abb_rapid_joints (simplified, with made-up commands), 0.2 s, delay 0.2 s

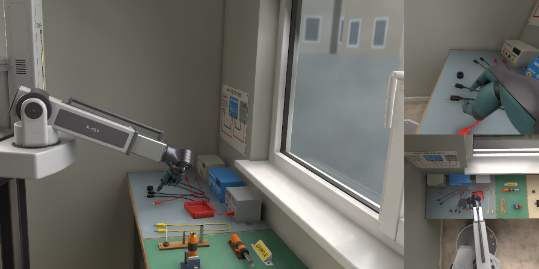R joints -25 68 104 47 -82 -65, 423 341 55, -55 1 -84, 4 100 -1, 11, tips 15 26 122, 15 69 123, 7 36 87, -8 32 78, -18 32 70. Torso joints 690. Base. Camera 767 -1365 678, -10 97 -22, 99 11 4
MoveAbsJ [-24.7,67.7,103.9,47.3,-81.5,-64.7], v10, fine, tool0;
g_MoveTo 11.3;
Set_thumb [15.3,26.2,121.7];
Set_index [14.9,69.0,123.0];
Set_middle [6.6,35.9,86.5];
Set_ring [-8.4,31.9,78.0];
Set_little [-18.3,31.8,70.5];
Set_torso [689.7];
Set_base [0.0,0.0,0.0];

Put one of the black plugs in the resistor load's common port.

MoveAbsJ [-26.1,65.5,88.5,48.4,-78.9,-66.0], v400, fine, tool0;
Set_thumb [14.8,26.5,122.3];
Set_index [15.0,68.6,123.1];
Set_ring [-8.4,31.3,77.4];
Set_little [-18.0,31.9,70.8];
